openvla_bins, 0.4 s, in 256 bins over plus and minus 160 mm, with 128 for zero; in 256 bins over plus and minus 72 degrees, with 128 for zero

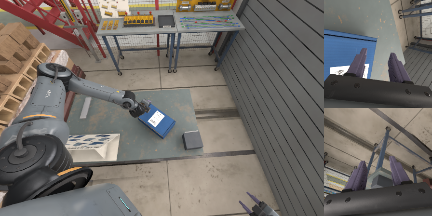R 435 474 590, -6 3 100, -70 71 -7, 50. L -107 -22 831, 14 -16 98, 51 -84 -21, 48. Base. Head 41 62. Camera 892, 0 -47 -88

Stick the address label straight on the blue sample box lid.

128 128 128 128 128 128 135 124 127 127 128 128 128 134 128 128 128 128 128
